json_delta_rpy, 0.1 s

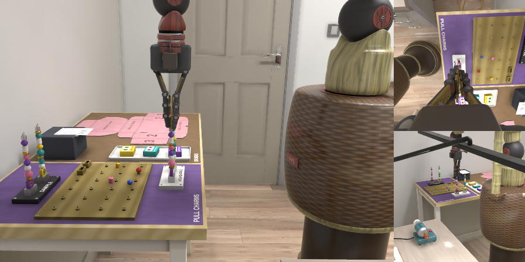R 538 3 166, 1 -1 -100, 98 -22 1, 0. Base. Camera 661 808 368, -22 -94 -27, -97 22 1

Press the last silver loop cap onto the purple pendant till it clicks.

{"arm": {"position": {"x": 0.3, "y": -0.3, "z": -2.3}}}
